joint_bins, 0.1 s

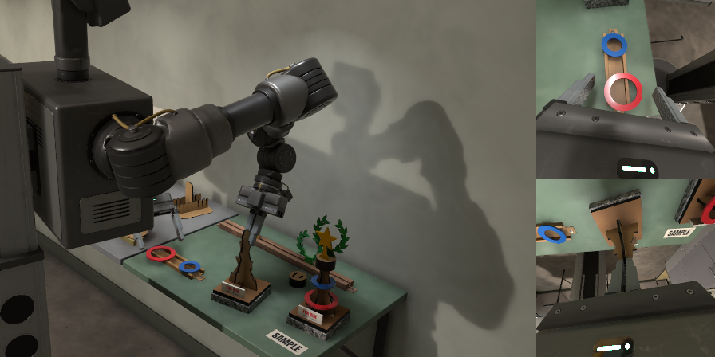R joints 106 0 -129 95 -64 42 -27, 409 -114 146, -48 -22 -85, 41 -91 0, 4. L joints 58 56 -98 130 -34 -12 -130, 309 142 52, -4 -68 -73, -100 6 0, 101. Torso joints 632. Base. Camera -346 -1138 817, 57 73 -37, 80 -59 6

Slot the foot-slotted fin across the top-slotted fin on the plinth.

127 128 127 127 128 127 128 0 128 128 128 128 128 128 128 235 128 128 128 128
